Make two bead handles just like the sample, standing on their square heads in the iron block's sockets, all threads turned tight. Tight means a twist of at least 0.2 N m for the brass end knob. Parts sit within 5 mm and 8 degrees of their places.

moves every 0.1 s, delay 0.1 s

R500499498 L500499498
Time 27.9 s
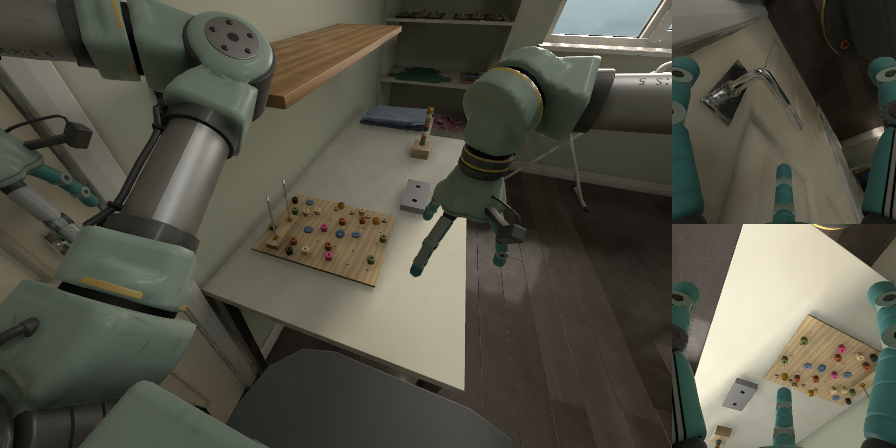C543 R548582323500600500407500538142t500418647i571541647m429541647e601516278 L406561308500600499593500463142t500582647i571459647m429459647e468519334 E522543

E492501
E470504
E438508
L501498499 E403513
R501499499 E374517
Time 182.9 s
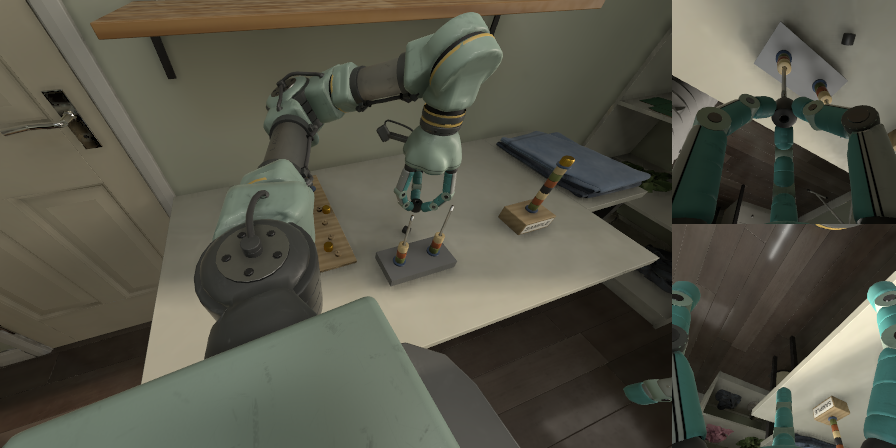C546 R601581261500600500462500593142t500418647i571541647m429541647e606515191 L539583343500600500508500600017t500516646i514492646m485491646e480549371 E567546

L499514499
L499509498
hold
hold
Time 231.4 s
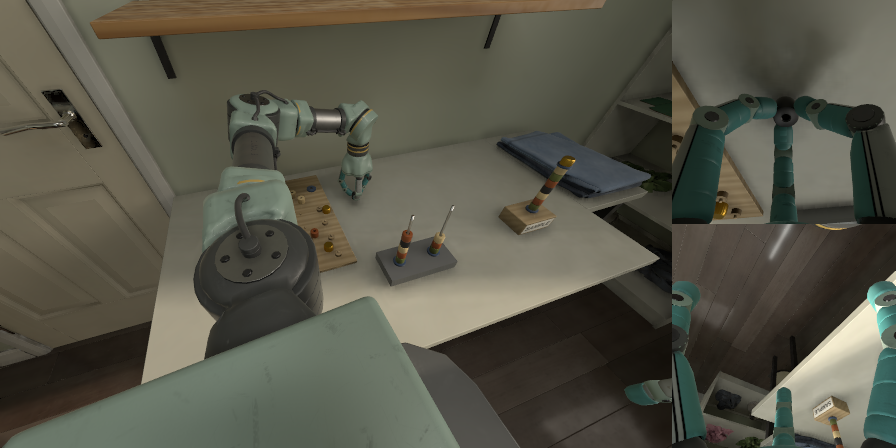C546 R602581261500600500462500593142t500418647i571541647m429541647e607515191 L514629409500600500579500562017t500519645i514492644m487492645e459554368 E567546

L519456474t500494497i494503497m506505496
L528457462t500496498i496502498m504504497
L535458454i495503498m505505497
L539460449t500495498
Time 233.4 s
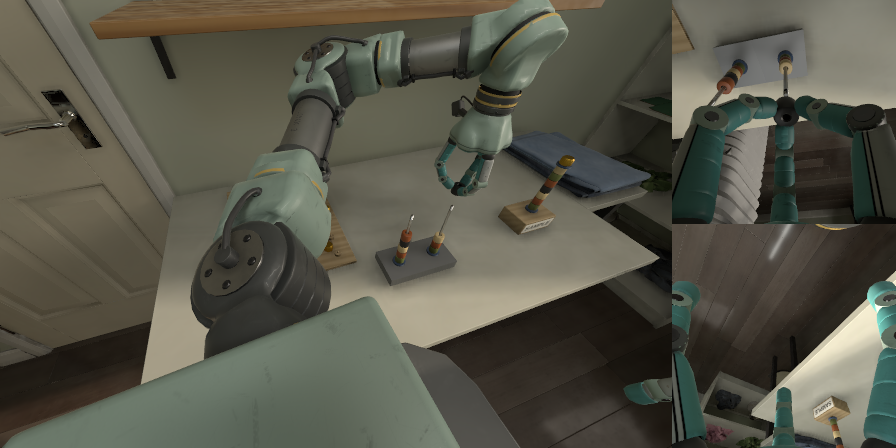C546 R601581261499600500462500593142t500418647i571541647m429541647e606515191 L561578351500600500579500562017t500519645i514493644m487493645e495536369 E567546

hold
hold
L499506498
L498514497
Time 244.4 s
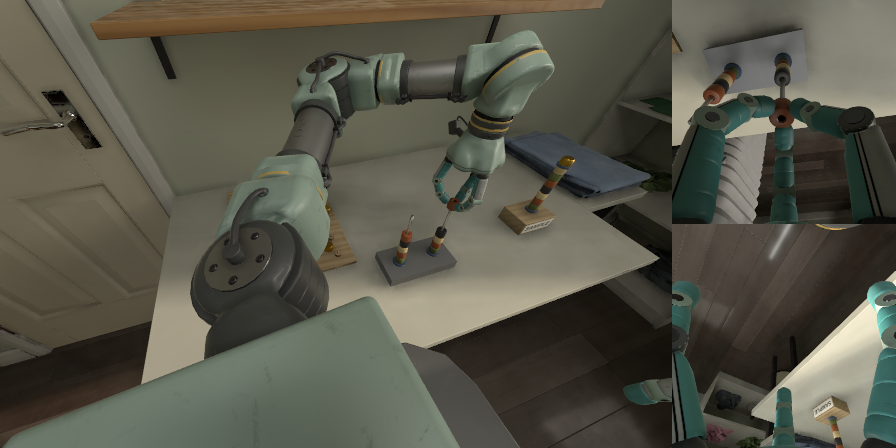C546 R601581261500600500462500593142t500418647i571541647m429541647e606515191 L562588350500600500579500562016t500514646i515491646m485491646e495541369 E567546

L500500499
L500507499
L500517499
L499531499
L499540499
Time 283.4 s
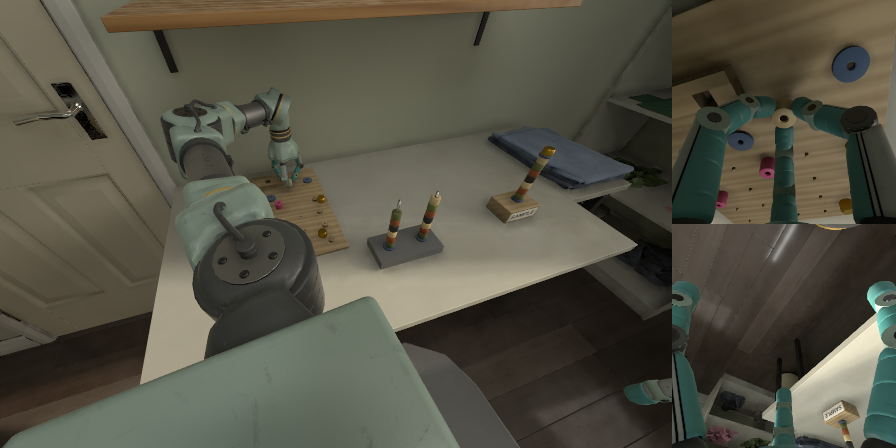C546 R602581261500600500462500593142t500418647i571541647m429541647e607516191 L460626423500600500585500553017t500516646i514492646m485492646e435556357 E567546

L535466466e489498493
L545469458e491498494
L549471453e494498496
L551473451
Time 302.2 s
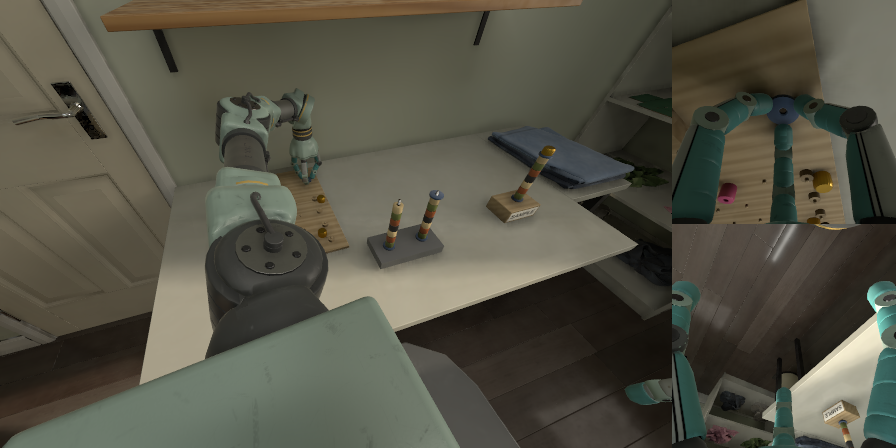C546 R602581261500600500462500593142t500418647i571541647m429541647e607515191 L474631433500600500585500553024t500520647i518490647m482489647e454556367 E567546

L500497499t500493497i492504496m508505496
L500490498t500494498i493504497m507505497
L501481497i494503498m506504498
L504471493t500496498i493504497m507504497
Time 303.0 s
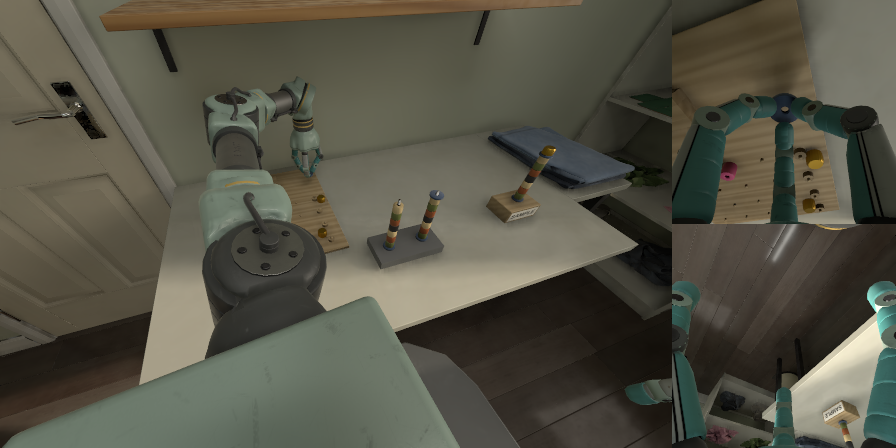C546 R602581261500600500462500593142t500418647i571541647m429541647e607514190 L476622430500600500585500552017t500516646i514492646m485492646e449553365 E567546

L540471446i488506493m512507493
L542473443
L543473442
L543473442
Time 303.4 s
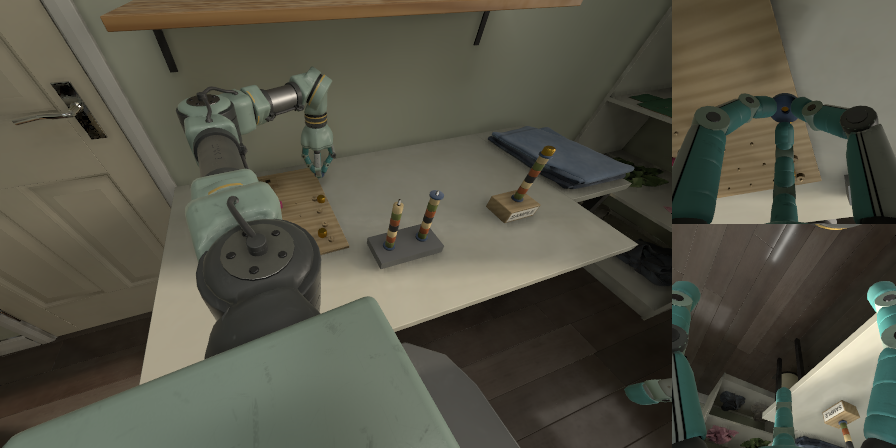C546 R602581261500600500462500593142t500418647i571541647m429541647e607514191 L487614415500600501585500552017t500516646i514492646m485492646e442552361 E567546

L542473442
L542473442
L542473442
L542471443
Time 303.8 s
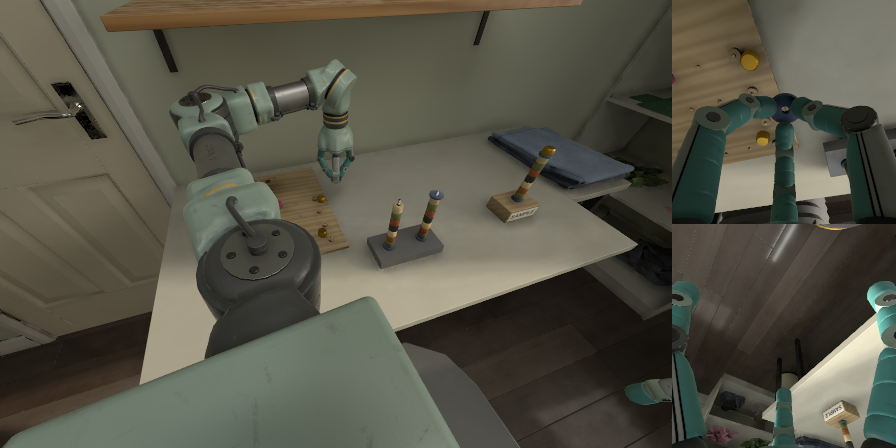C546 R602581261500600500462500593142t500418647i571541647m429541647e607514191 L501606398500600501585500552017t500516646i514492646m485492646e441552361 E567546

L541467445
L538460448
L535454451
L534451453
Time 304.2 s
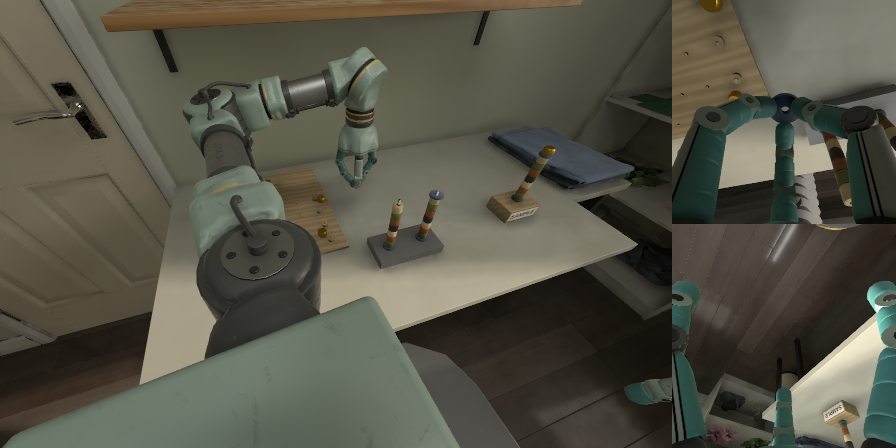C546 R602581261500600500462500593142t500418647i571541647m429541647e607514191 L513597382500600501585500552017t500516646i514492646m485492646e447551364 E567546

L534451453
L537458450e550490513
L537466449e551487511
L533475455e546488509
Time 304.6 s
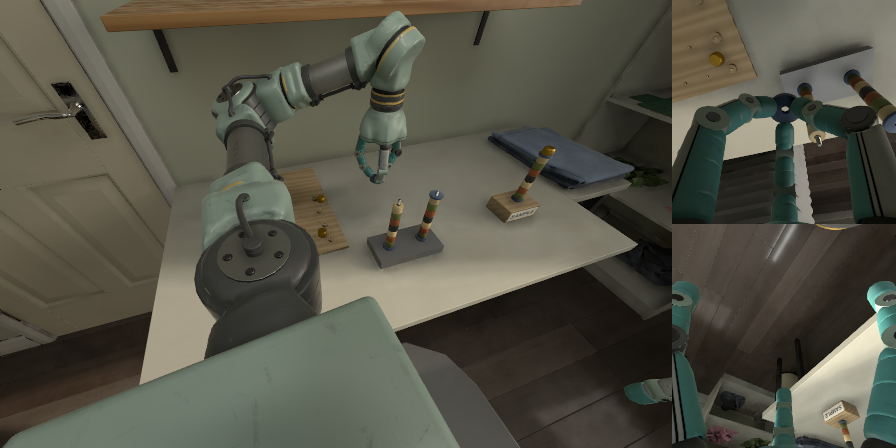C546 R602581261500600500462500593142t500418647i571541647m429541647e606514191 L524583368500600500585500552017t500516646i514492646m485492646e459550368 E567546

L526483464
L516489476
hold
hold
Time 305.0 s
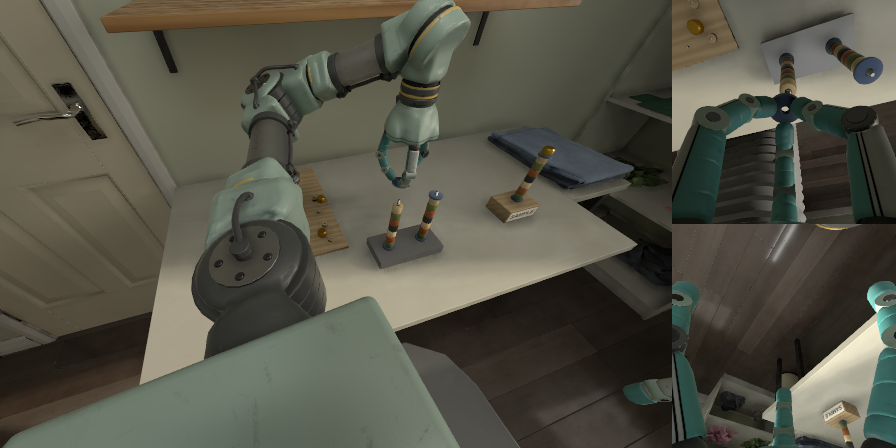C546 R601581261499600500462500593142t500418647i571541647m429541647e606514191 L533577356500600500585500552017t500516646i514492646m485492646e470547370 E567546

hold
hold
L499508498
L499518498
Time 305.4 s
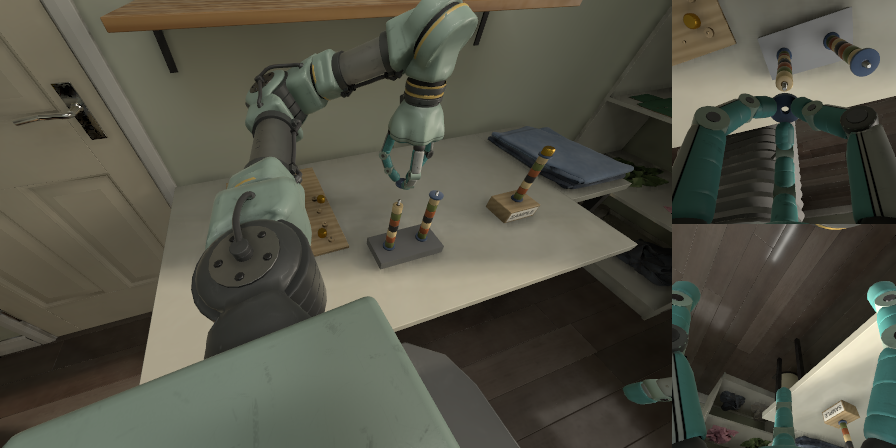C546 R601581261500600500462500593142t500418647i571541647m429541647e606514191 L534577355500600500585500552017t500516646i514492646m485492646e472547370 E567546

L499525498
L499527498
L499524498
L499519498
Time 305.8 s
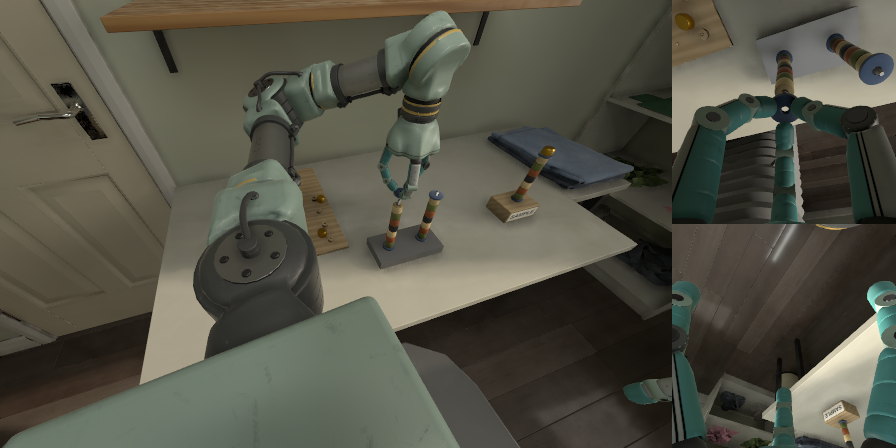C546 R601581261500600500462500593142t500418647i571541647m429541647e606514191 L534584355500600500585500552017t500516646i514492646m485492646e470549370 E567546

L499512498
hold
hold
hold
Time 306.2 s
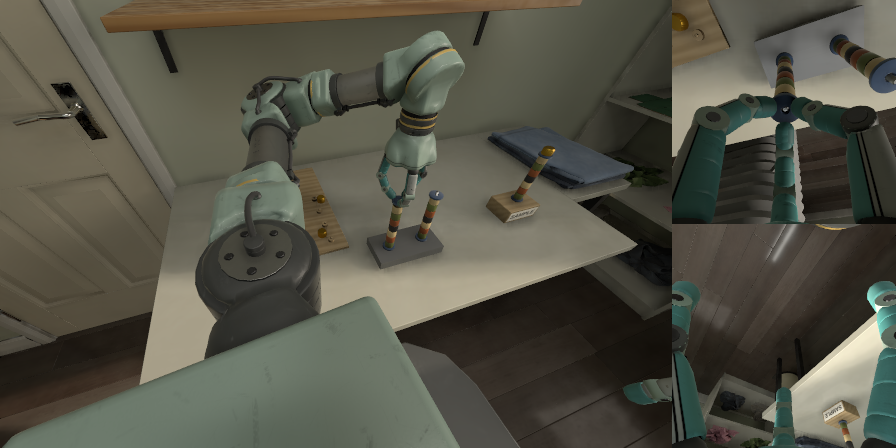C546 R601581261500600500462500593142t500418647i571541647m429541647e606514191 L534588355500600500585500552017t500516646i514492646m485492646e469551370 E567546

hold
L499501499
L499504499i488506494
L499504499t500496497i493503496m507503496
Lt500505500i502498499m498498499
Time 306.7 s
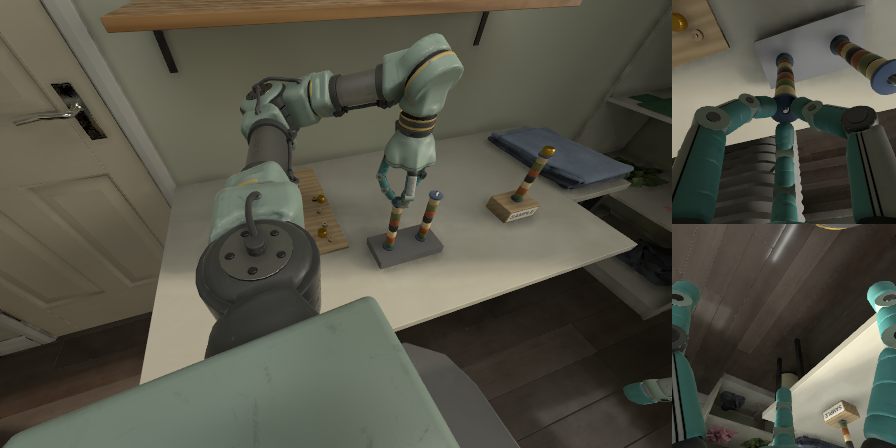C546 R601581261500600500462500593142t500418647i571541647m429541647e606514191 L534589355500600500585500552017t500516646i514492646m485492646e468551370 E567546

L500500499t500511501i509494501m492495501
Lt500512501i510494501m491494501
Lt500507501
hold
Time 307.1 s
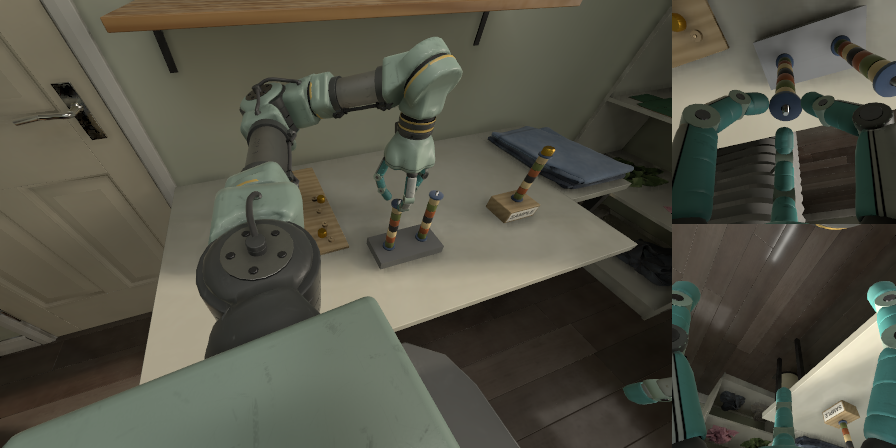C546 R601581261500600500462500593142t500418647i571541647m429541647e606514191 L534590355500600500585500552035t500527646i522487646m478488646e468551370 E567546

Li501499500
L499497499t500497500i497501500m502501500
L499488499t500496499i496502499m504502499
L497478501t500498500i498501500m502501500
L492474507500498500500t500497499i497502499m503502499
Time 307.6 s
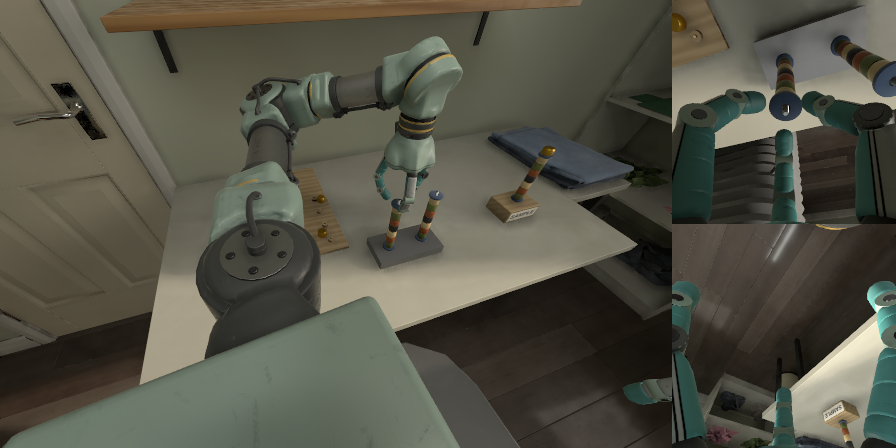C546 R601581261500600500462500593142t500418647i571541647m429541647e606514191 L534589355500600500585500552034t500525646i521487646m478488646e469551370 E567546

L485477514500495500500t500493498i493505497m508504497
L476487524500488500500t500498500i499501500m502501500
L469497532500482500500t500503501i502499501m498499501
L465508536500477500500i504497502
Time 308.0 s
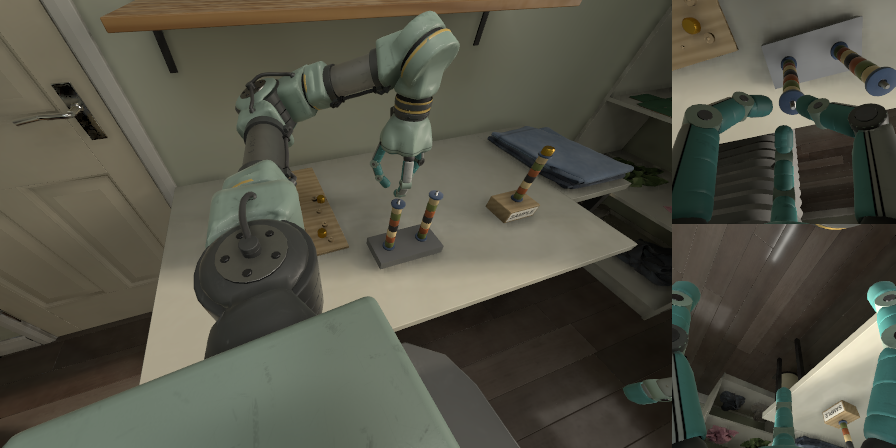C546 R601581261499600500462500593142t500418647i571541647m429541647e606514191 L530583359500600500583500556024t500520645i517490644m483490644e466549370 E567546

L465515536500474500500
L468522532500473500500
L471527529501473500500
L473530527501474500500
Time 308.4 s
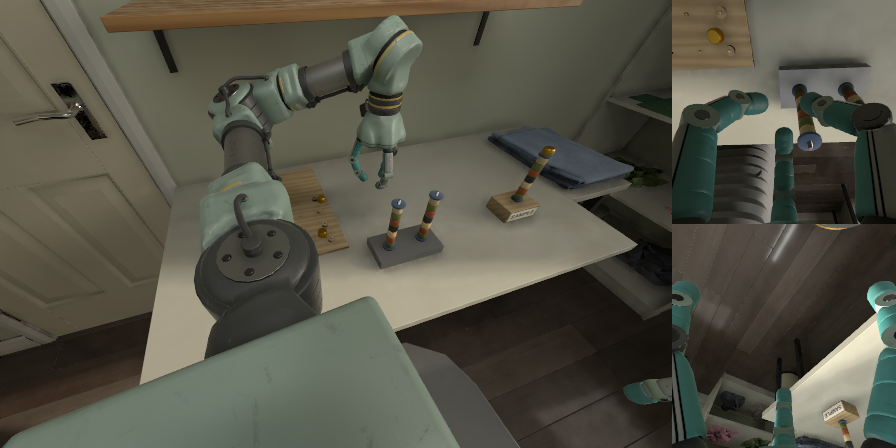C546 R601581261500600500462500593142t500418647i571541647m429541647e607514191 L520586369500600499567500575032t500525646i521488646m479488646e454550366 E567546

L474531526501474500500
L474530527500473500500
L474529527500473500500
L473527528500473500500
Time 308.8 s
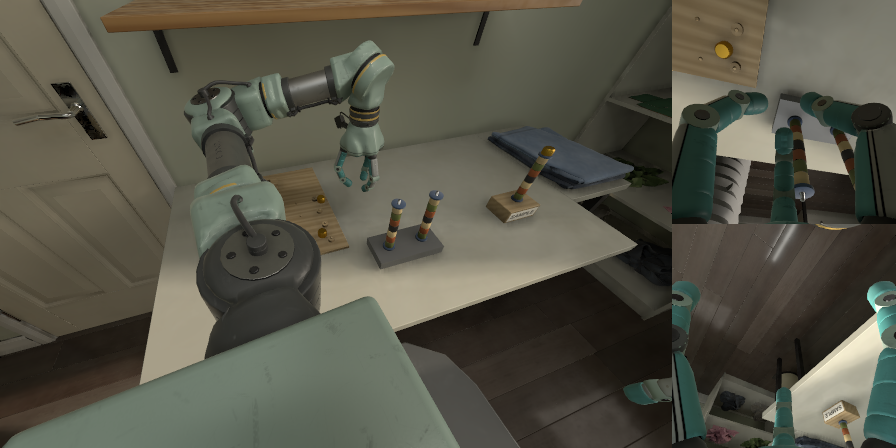C546 R602581261500600500462500593142t500418647i571541647m429541647e607515191 L512597379500600500541500591033t500525646i521488646m479488646e444551362 E567546

L472526528501473500500e484504493
L471525529501474500500e486505494
L471525530501474500500
L470525531501474500500
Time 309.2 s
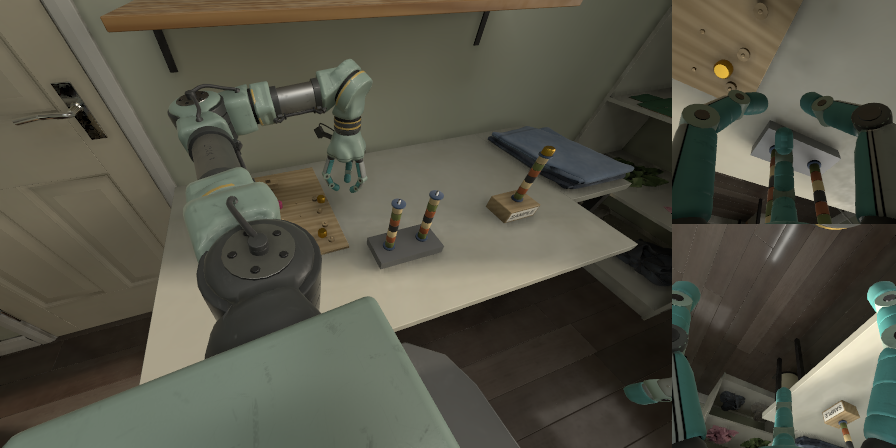C546 R602581261499600500462500593142t500418647i571541647m429541647e607514191 L504605388500600500514500599033t500525646i521488646m479488646e438552360 E567546

L469526532500473500500
L468528533500473500500
L467529533500474500500
L471529529501481500500
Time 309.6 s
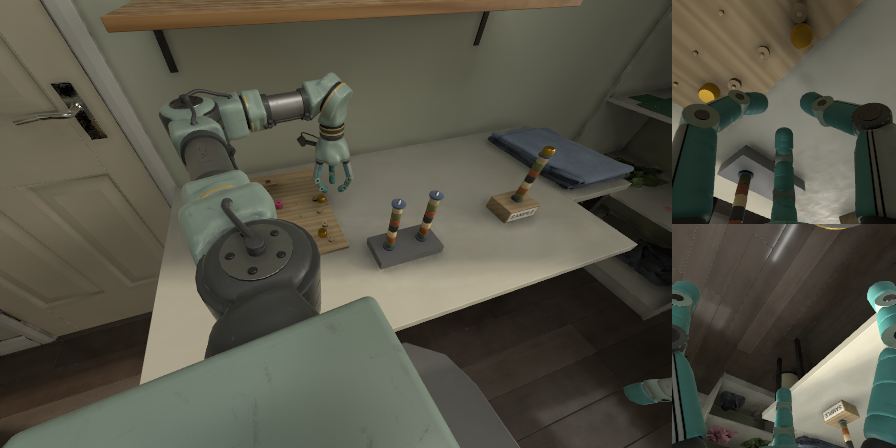C546 R602581261500600500462500593142t500418647i571541647m429541647e607515191 L496613397500600499489501599033t500525646i521488646m479488646e436552358 E567546

L477525523501488500500
L485517514
L492509507
hold
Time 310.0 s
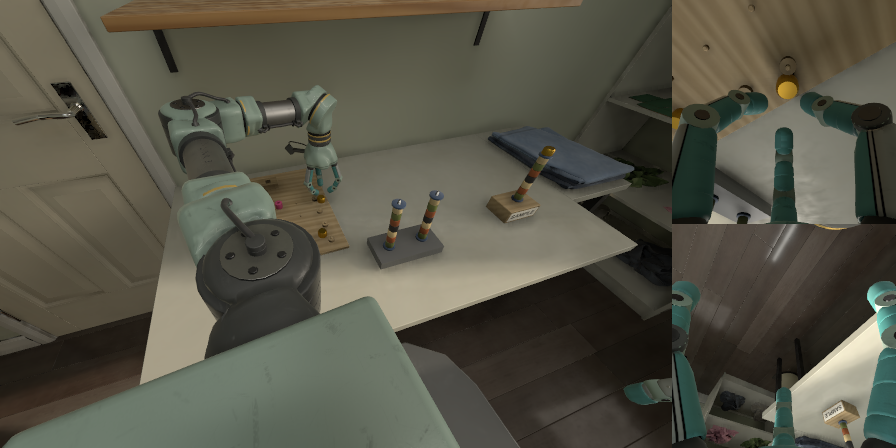C546 R602581261500600500462500593142t500418647i571541647m429541647e607515191 L488622405500600500473500596033t500525646i521488646m479488646e436553358 E567546

hold
hold
hold
L499507499
L499516499
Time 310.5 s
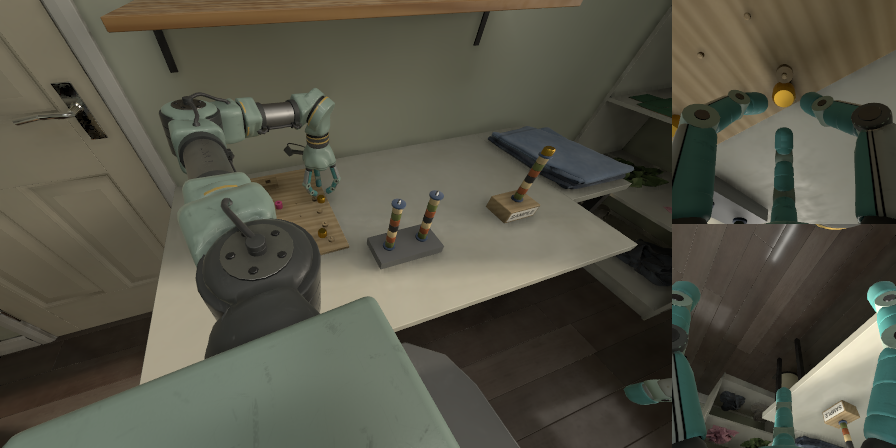C546 R602581261500600500462500593142t500418647i571541647m429541647e607515191 L487623406500600500472500596033t500525646i521488646m479488646e436553358 E567546

L499523499
Re500501503 L499523499e505506503
L499517499
hold
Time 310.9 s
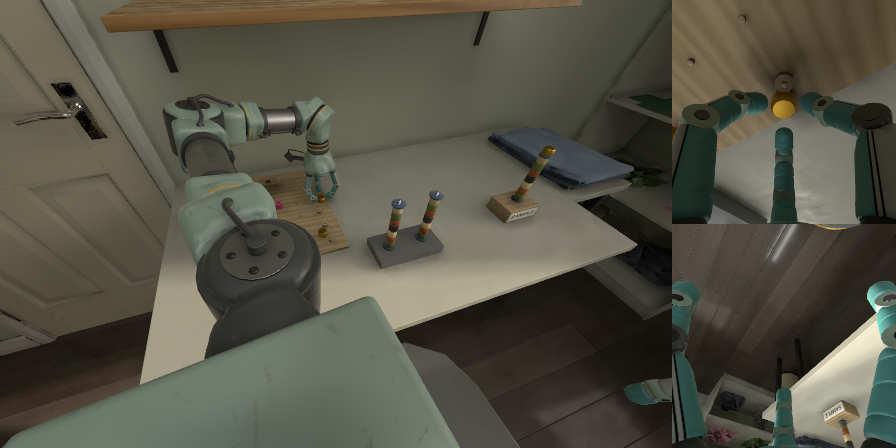C546 R602581261500600500462500593142t500418647i571541647m429541647e607515191 L487629406500600500472500596033t500525646i521488646m479488646e437554359 E567546

hold
Lt500496500i497502500m502501500
Lt500488500i491506500m509505500
Lt500497499i497502499m503502499
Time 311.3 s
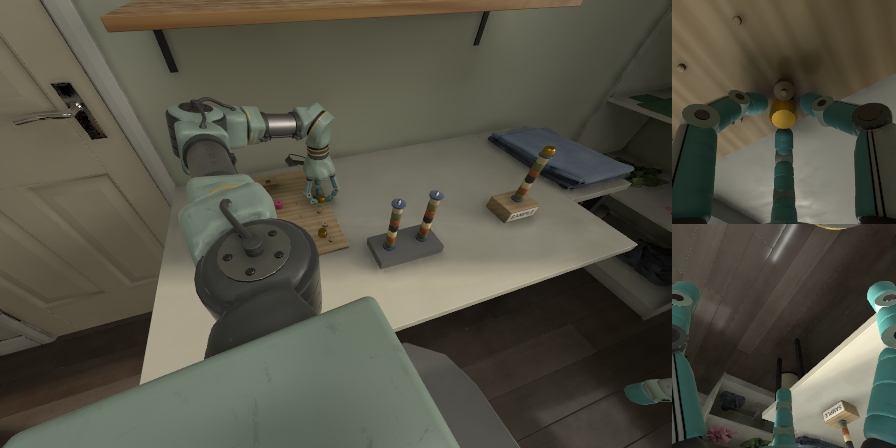C546 R602581261500600500462500593142t500418647i571541647m429541647e607515191 L487631406500600500472500596032t500524646i521488646m480488646e437555359 E567546

Lt500498500i499501500m501501500
Lt500496498i496502498m504502498
Lt500491497i490505496m509505496
Lt500488495i486508493m514508493
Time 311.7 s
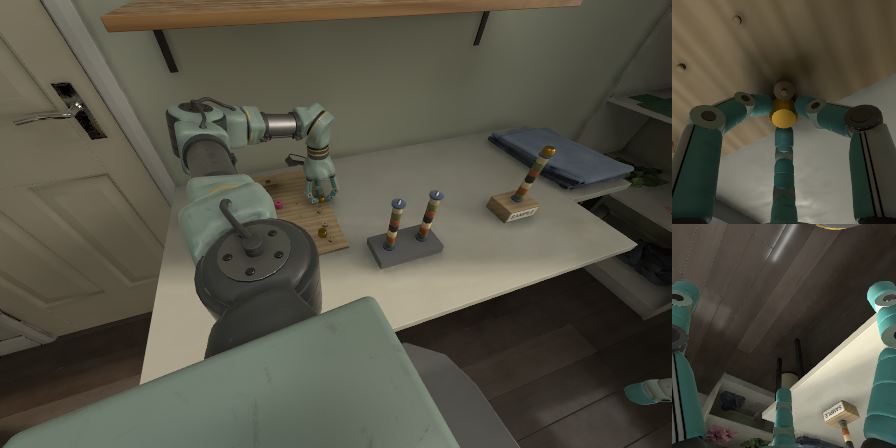C546 R602581261500600500462500593142t500418647i571541647m429541647e607515191 L487631406500600500472500596023t500519646i517490646m482490646e437555359 E567546

hold
L500496499
L500489499
L501479498500499500500
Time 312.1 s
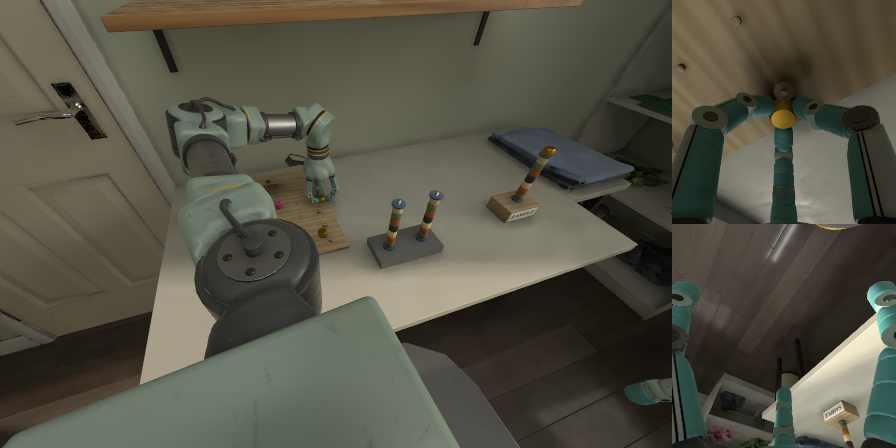C546 R602581261500600500462500593142t500418647i571541647m429541647e607515191 L487631406500600500472500596020t500517646i516491646m484490646e437555359 E567546

L506468494500495500500
L513460490500490500500
L524459484500484500500
L532463479500479500500
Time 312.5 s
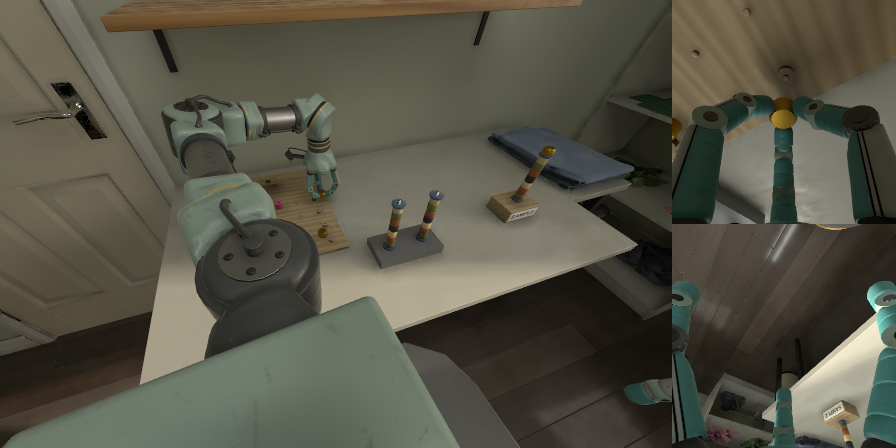C546 R602581261500600500462500593142t500418647i571541647m429541647e607515191 L488624405500600500469500595020t500517646i516491646m484490646e436554358 E567546

L537468476500476500500
L539471474500474500500
L538473475500473500500
L538474475500473500500
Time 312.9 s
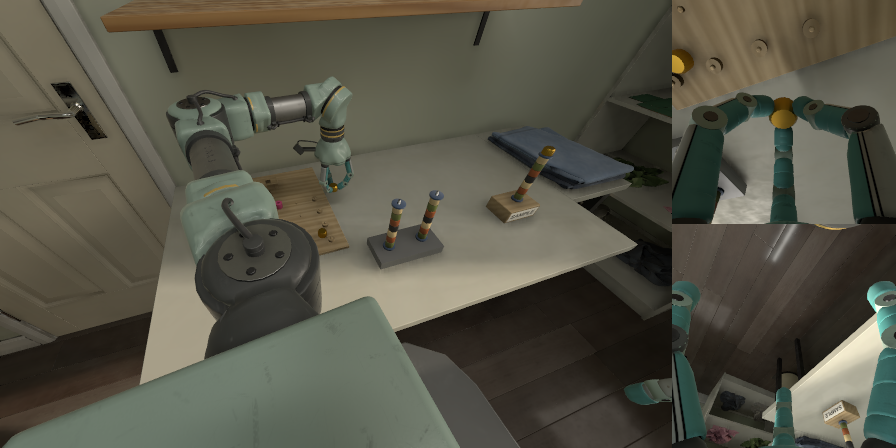C546 R602581261500600500462500593142t500418647i571541647m429541647e607515191 L498614399500600500448500585020t500517646i516491646m484490646e439553360 E567546

L537474475500473500500
L536475476500473500500
L535475476500473500500
L535475477500473500500
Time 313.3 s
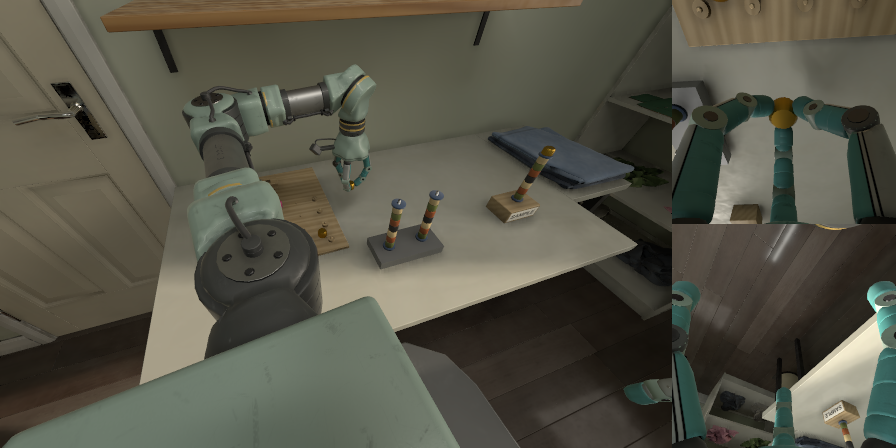C546 R602581261500600500462500593142t500418647i571541647m429541647e607515191 L510607391500600500426500568020t500517646i516491646m484490646e445553363 E567546

L534474477500474500500
L533472478500474500500
L531469479500473500500i486506493
L529467480500473500500
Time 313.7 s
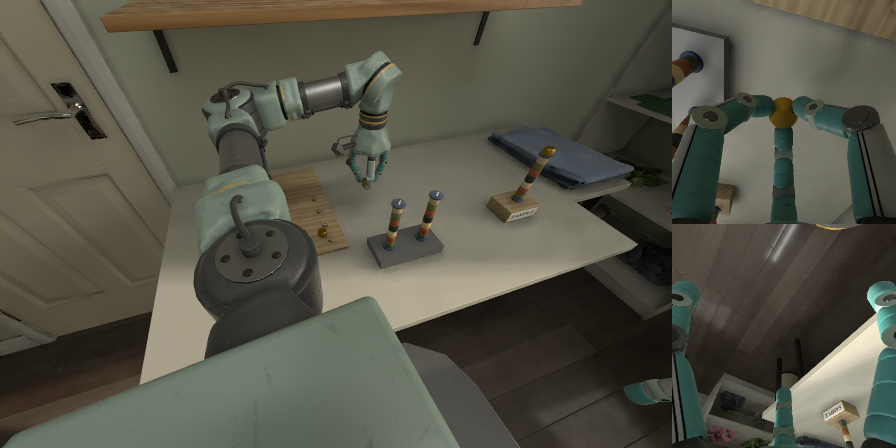C546 R602581261500600500462500593142t500418647i571541647m429541647e607515191 L520599385500600500411500545020t500517646i516491646m484490646e453552366 E567546

L529465480500473500500
L529465480500473499500e534489507
L531467479500473499500e535487506
L534471477500473499500
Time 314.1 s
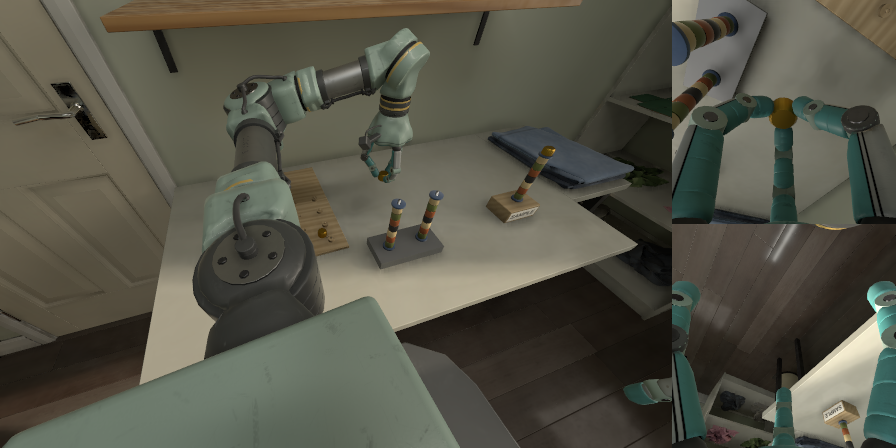C546 R601581261500600500462500593142t500418647i571541647m429541647e606514191 L531589379500600500401500515020t500517646i516490646m484490646e465549369 E567546

L538477475500474500500
L541482473500474500500
L544485471500474500500
L545488470500474500500
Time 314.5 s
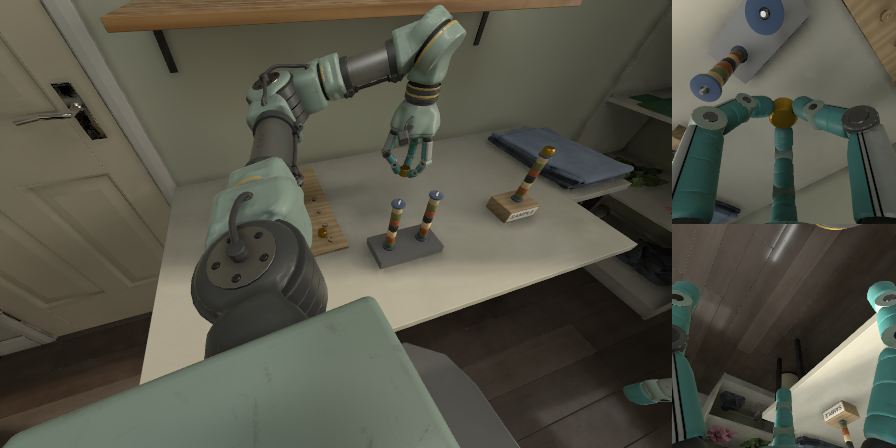C546 R601581261500600500462500593142t500418647i571541647m429541647e606515191 L542582372500600500401500487020t500517646i516490646m484490646e477546371 E567546

L541490472500479500500
L535492476500484500500
L523494484500483499500
L513496490500479499500
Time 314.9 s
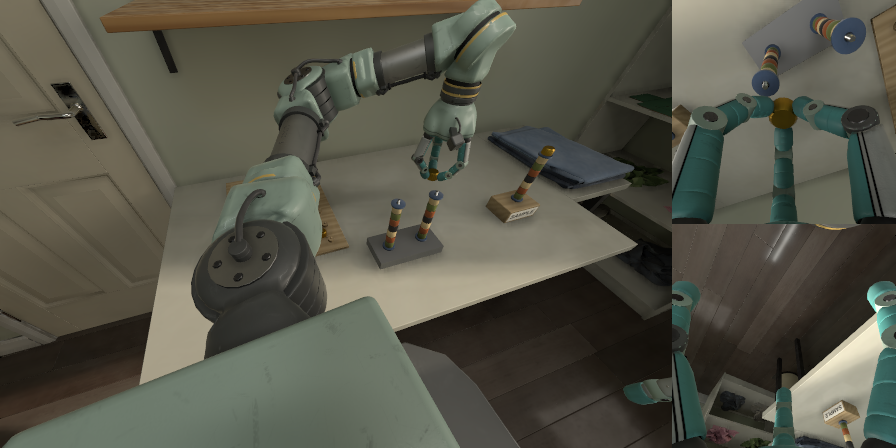C546 R601581261500600500462500593142t500418647i571541647m429541647e606514191 L553580365499600500405500467020t500517646i516490646m484490646e488545371 E567546

L504497495500481499500
hold
hold
hold
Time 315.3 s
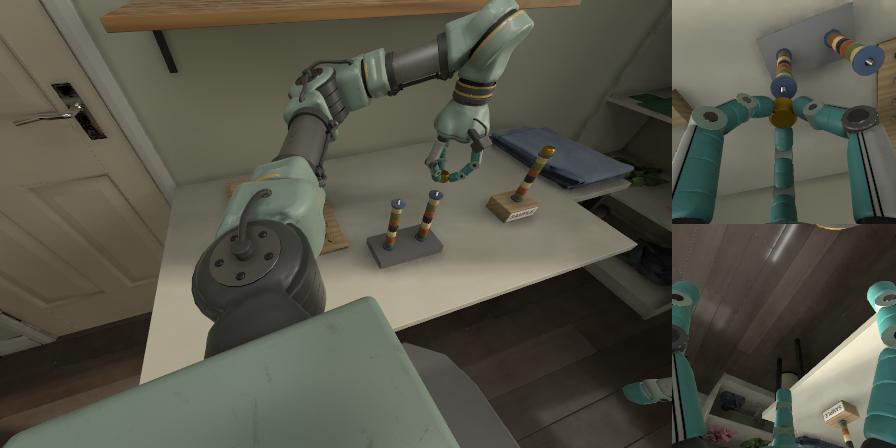C546 R601581261500600500462500593142t500418647i571541647m429541647e606514191 L556579363500600500413500451020t500517646i516490646m484490646e491545370 E567546

L500498499
hold
L500500499
L499506498
L498514498
